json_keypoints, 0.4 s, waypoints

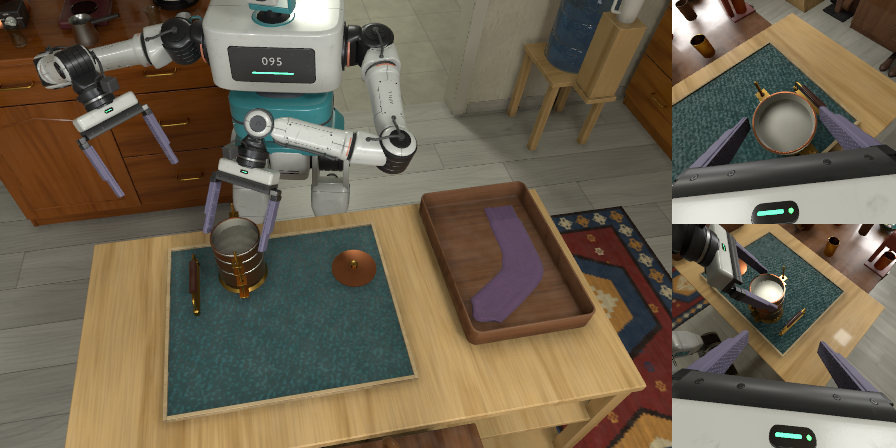R 428 -250 261, 37 44 -82, 76 -65 0, 128. L 503 -58 150, 60 -21 -78, -33 -94 0, 128. Base. Camera 1241 199 1086, -64 -3 -77, -5 100 0
{"right": {"points": [383.8, -303.0, 358.9, 371.8, -202.4, 260.9, 484.8, -298.0, 260.6]}, "left": {"points": [431.8, -32.5, 243.0, 478.9, -127.5, 150.1, 527.5, 12.2, 149.6]}, "base": [0.0, 0.0, 0.000]}

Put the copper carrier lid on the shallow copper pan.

{"right": {"points": [387.3, -270.6, 351.5, 374.4, -170.1, 253.5, 488.2, -264.7, 253.2]}, "left": {"points": [414.1, -15.4, 290.2, 461.2, -110.3, 197.2, 509.9, 29.4, 196.9]}}
